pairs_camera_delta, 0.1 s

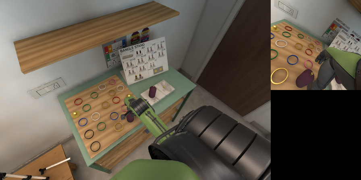R -36 122 760, 0 60 80, -39 -74 55, 74, tips 15 2 124, 21 92 126, 4 91 125, -13 92 121. Base. Head -37 53. Camera 827, 0 -60 -80

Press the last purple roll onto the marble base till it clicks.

position x=+0 y=+0 z=+0 rotation rx=+0.0 ry=+0.0 rz=+0.1 grip=+1 thumb thumb_x=+0 thumb_y=+0 thumb_z=+0 index index_x=+0 index_y=+0 index_z=+0
